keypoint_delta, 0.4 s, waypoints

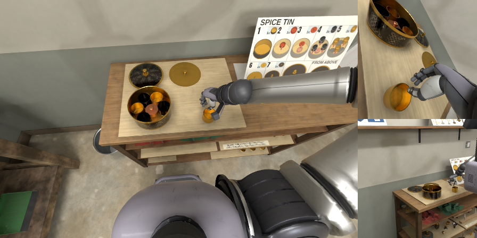R 114 513 311, 3 100 -4, -57 5 82, 12, tips 13 27 104, 20 52 106, 6 52 105, -8 34 55. Base. Head -5 64. Camera 593, 0 90 44, 100 0 0

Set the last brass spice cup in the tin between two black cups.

R499527500499501503504500495t500500500i500501500m500499500r500500500 B500500500 E500500
